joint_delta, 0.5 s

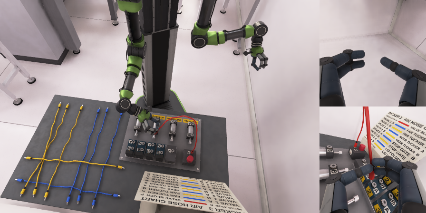R joints 34 -13 92 63 -86 -31, 495 -245 156, 93 34 -15, 36 -76 53, 0, tips 0 -8 126, 12 7 129, -12 9 129. L joints 63 -9 120 20 -99 -74, 384 479 244, 87 -17 -47, -44 21 -88, 31, tips 0 24 129, 12 -24 130, -12 -24 130. Torso joints 780. Base. Camera 846 -403 1073, -46 21 -86, 38 92 2

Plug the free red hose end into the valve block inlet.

R263550382829856587501t500510494i500491494m500488494 L500500500500500500501t500500500i500500500m500500500 B500500500
